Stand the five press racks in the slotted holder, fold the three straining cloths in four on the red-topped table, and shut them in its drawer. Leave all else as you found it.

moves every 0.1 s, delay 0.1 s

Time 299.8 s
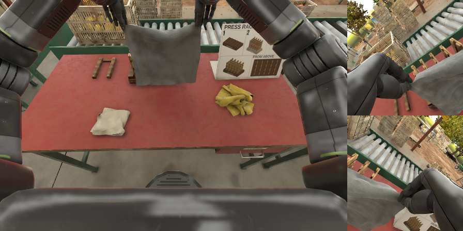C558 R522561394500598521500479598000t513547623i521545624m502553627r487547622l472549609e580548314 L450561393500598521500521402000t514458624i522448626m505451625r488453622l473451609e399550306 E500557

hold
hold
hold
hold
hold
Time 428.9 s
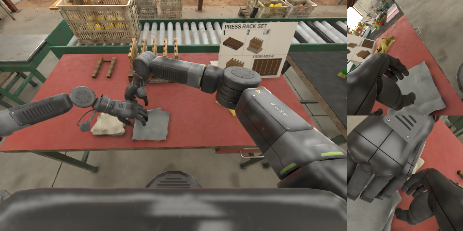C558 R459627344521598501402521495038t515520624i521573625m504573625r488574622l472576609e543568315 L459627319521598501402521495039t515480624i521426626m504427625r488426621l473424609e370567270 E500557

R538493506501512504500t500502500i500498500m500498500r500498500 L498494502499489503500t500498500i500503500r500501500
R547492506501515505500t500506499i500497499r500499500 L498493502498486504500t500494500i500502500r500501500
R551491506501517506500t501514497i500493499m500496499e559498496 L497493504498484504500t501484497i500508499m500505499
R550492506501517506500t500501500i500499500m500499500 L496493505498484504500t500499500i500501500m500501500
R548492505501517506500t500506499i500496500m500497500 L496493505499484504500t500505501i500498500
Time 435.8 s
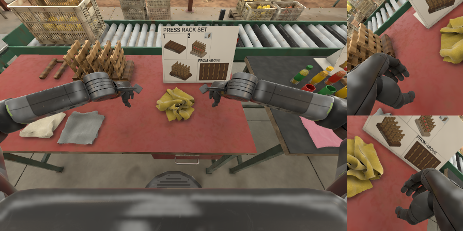C558 R544620345500600500499500600031t515524624i521570625m504570625r488570622l472572609e616570286 L450619345500600500501500400031t515476624i521430625m504430625r488430621l472428609e378570283 E500557

R504500500500491500500t501509498i500495499m500497499 L537505496500493500500t500495499i500502500m500501500
R504500500500490500500t499497501i500500501m499500500 L540507496500492500500t501489497i500505499m500503499
R503500499500489500500t500503500i500499500m500499500 L540509496500492500500t500502500i500501500m500501500e538516527
R503501499500489500500t499495502i500502501m500501501 L538511497500492500500e537515523
R503501499500489500500t500497501 L536512497501493500500t499508502i500498501m500499501e538515520
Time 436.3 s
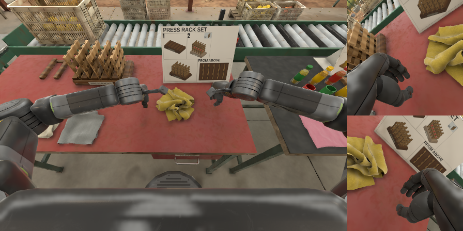C558 R545620345500600500481500598023t515529624i521567625m504568625r488569622l472571609e619568282 L468623343500600500513500401021t516469623i521433625m504432625r488431621l472429609e393578296 E500557

R503501499501489500500 L535514497501493500500
R503501499501489500500 L534515497500492500500
R503501500500489500500 L534518498500492500500
R503502501500489500500 L534522498500493500500
R503503501500489500500 L527527499500494500500
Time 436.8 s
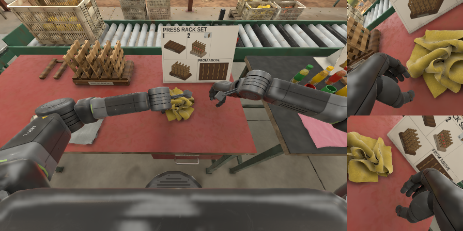C558 R547622345500600500462500593028t515526625i521568626m504569626r488569622l472571609e621566279 L486632343500600500527500404028t515475624i521432625m504432625r488431621l472429609e413586304 E500557

R503503501500490500500 L517529499501495500500e523513499
R502502501500491500500 L509527499501497499500
R501501501500494500500 L503521499
R500500500500497500500 L499512499
L499504499500500500500
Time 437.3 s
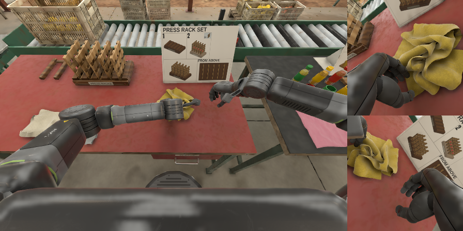C558 R548624346500600500449500586028t515526625i521568626m504569626r488569622l472571609e622565277 L493645342500600500533500405028t515475624i521432625m504432625r488431621l472429609e423593303 E500557

hold
hold
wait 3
R498498499 L498498499
hold
R498498499
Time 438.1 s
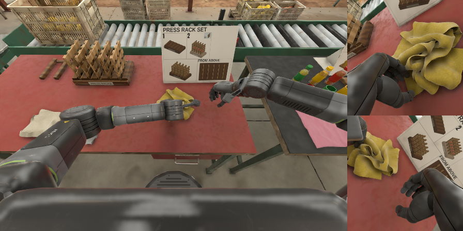C558 R548624346500600500449500586028t515526625i521568626m504569626r488569622l472571609e622565277 L493645343500600500533500405028t515475624i521432625m504432625r488431621l472429609e423594303 E500557

hold
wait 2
L499504500
L499508501
L499507501
hold
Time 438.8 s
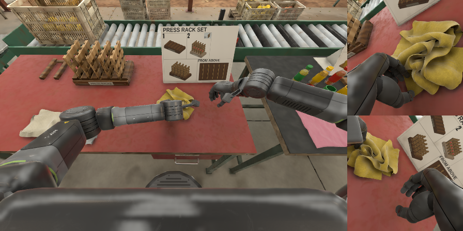C558 R548623346500600500449500586028t515526625i521568626m504569626r488569622l472571609e622565278 L493647343500600500533500405028t515475624i521432625m504432625r488431621l472429609e423594302 E500557

L499499499
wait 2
L499500499
L499501499
L499503499
L499503499
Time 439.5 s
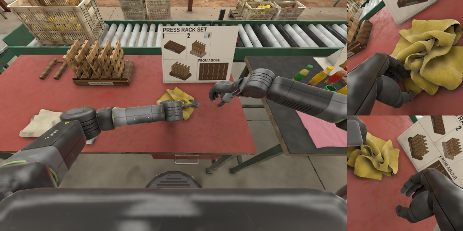C558 R548623346500600500449500586028t515526625i521568626m504569626r488569622l472571609e622565278 L493648343500600500533500405028t515475624i521432625m504432625r488431621l472429609e423595302 E500557

L499504499
L499504499
L499504499
hold
hold
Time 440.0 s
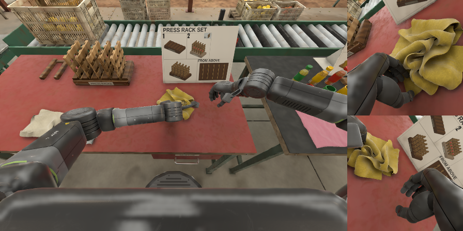C558 R548623346500600500449500586028t515526625i521568626m504569626r488569622l472571609e622565278 L493649344500600500533500405028t514475624i521432625m504432625r488431621l472429609e423595302 E500557

Lm501500500
L499503499t501499500i500499500
hold
Lt501495500i500505500m500505500r500504500l500505500
hold
Lt501495500r500504500l500505500
Lt500495500i500505500m500505500r500504500l500505500
Li500505500m500505500r500504500
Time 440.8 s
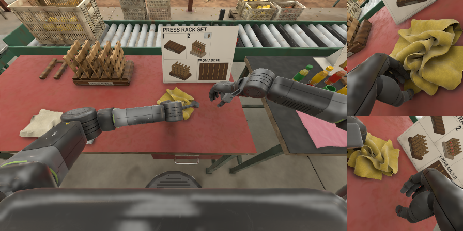C558 R548623346500600500449500586028t515526625i521568626m504569626r488569622l472571609e622565278 L493649344500600500533500405019t515471624i521437625m504437625r488435621l472434609e423595302 E500557

Lt500496500i500505500r500504500l500504500
Lt500495500i500505500m500505500r500504500l500504500
Li500505500m500505500r500504500l500504500
Lt501495500i500505500m500505500r500504500l500504500
Lt501495500i500506500m500505500r500504500l500504500
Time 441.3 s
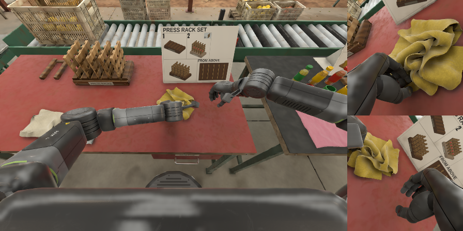C558 R548623346500600500449500586028t515526625i521568626m504569626r488569622l472571609e622565278 L493649344500600500533500405006t514465624i521444626m504445625r488441621l472441609e423595302 E500557

Lt500495500i500506500m500505500r500504500l500504500
Lt500495500i500506499m500505500r500504500l501505500
Lt500493500i500506499m500505500r500504500l501505500
Lt501489496i499508497m500503498r500507500l500506500
Lt503471487i498517492m500508495l500504500
